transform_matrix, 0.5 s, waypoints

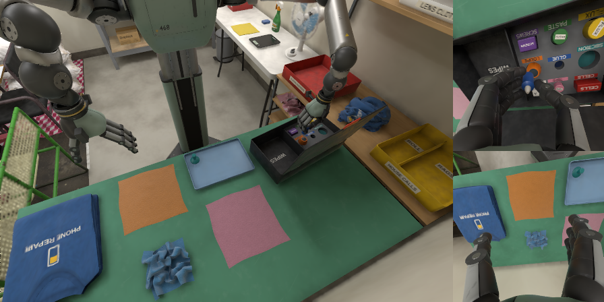R 515 -324 356, 0 0 -100, 0 100 0, 126, tips 0 -75 145, 23 74 147, 0 74 147, -23 74 147. L 494 435 147, -1 -12 -99, 13 98 -12, 18, tips 0 18 145, 23 -13 146, 0 -18 147, -23 -13 146. Base. Camera 955 -128 820, -55 21 -81, 35 94 0
right matrix: -1.000 -0.002 0.000 0.515 -0.002 1.000 0.003 -0.324 0.000 0.003 -1.000 0.356; gripper: 0.126; thumb: 0.000 -0.075 0.145; index: 0.023 0.074 0.147; middle: 0.000 0.074 0.147; ring: -0.023 0.074 0.147
left matrix: -0.991 0.132 -0.007 0.494 0.132 0.984 -0.122 0.435 -0.010 -0.121 -0.993 0.147; gripper: 0.018; thumb: 0.000 0.018 0.145; index: 0.023 -0.013 0.146; middle: 0.000 -0.018 0.147; ring: -0.023 -0.013 0.146
base: 0.000 0.000 0.000

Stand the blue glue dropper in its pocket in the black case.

left matrix: -0.991 0.133 -0.010 0.491 0.133 0.982 -0.134 0.511 -0.008 -0.134 -0.991 0.122; gripper: 0.003; thumb: 0.000 0.014 0.144; index: 0.023 -0.012 0.146; middle: 0.000 -0.012 0.145
